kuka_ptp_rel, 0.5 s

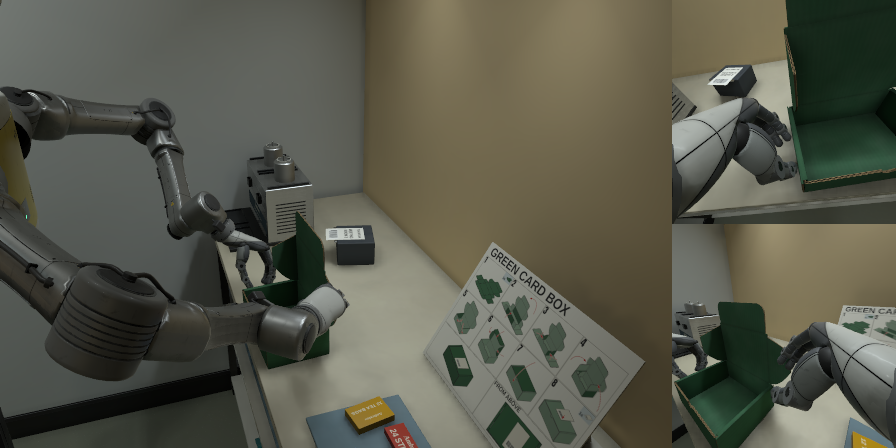R joints 56 71 -88 108 77 10 36, 635 -208 998, 3 69 -73, 88 32 34, 37, tips 14 25 133, 25 77 135, 7 77 135, -11 77 131. L joints 62 52 -104 114 8 -52 138, 583 107 896, 2 -41 -91, -97 -23 8, 33, tips 15 -26 134, 25 -76 135, 7 -76 135, -12 -76 132. Torso joints 839. Base. Camera 376 -1119 1651, 29 85 -43, 95 -32 -1

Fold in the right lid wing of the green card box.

R: PTP_REL {A1 4.03, A2 -1.50, A3 -7.99, A4 -3.86, A5 -1.16, A6 7.80, A7 22.88}
